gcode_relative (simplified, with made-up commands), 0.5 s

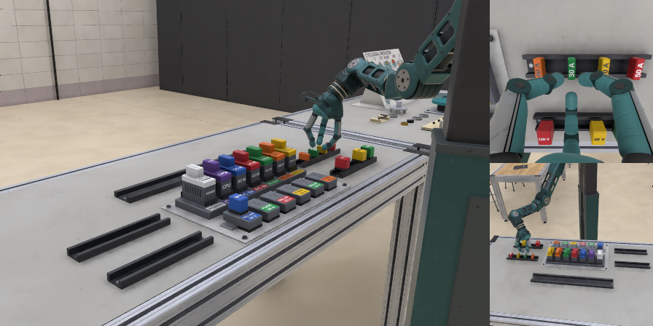R 456 386 863, 8 19 -98, 61 -79 -10, 24, tips 0 -20 152, 17 10 152, -18 10 152. Base. Camera -934 197 1245, 91 28 -31, 30 -95 2

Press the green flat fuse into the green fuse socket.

G91 G1 X0.1 Y0.6 Z-1.0 A0.5 B0.0 C0.0 S24.4
